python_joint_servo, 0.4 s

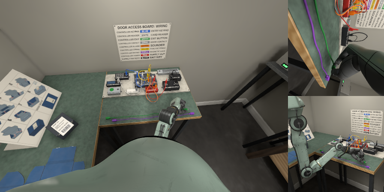R joints 7 -6 127 -22 -62 -47, 552 -167 889, 25 -78 -58, 95 32 -3, 1, tips 19 42 149, 22 70 151, 8 54 76, -13 52 67. Torso joints 596. Base. Head 14 53. Camera 102 17 1568, 58 14 -80, 23 -97 0
arm.servo_j([0.125, -0.112, 2.211, -0.382, -1.091, -0.817])
arm.gripper.move(0.001)
arm.move_thumb(0.019, 0.042, 0.149)
arm.move_index(0.022, 0.070, 0.151)
arm.move_middle(0.008, 0.054, 0.076)
arm.move_ring(-0.013, 0.052, 0.067)
torso.move(0.596)
base.move(0.000, 0.000, 0.000)
head.move(0.236, 0.926)

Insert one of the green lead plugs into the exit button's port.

arm.servo_j([0.122, -0.095, 2.244, -0.377, -1.138, -0.835])
arm.gripper.move(0.000)
arm.move_thumb(0.021, 0.051, 0.146)
arm.move_index(0.023, 0.059, 0.148)
arm.move_middle(0.008, 0.054, 0.075)
head.move(0.234, 0.926)
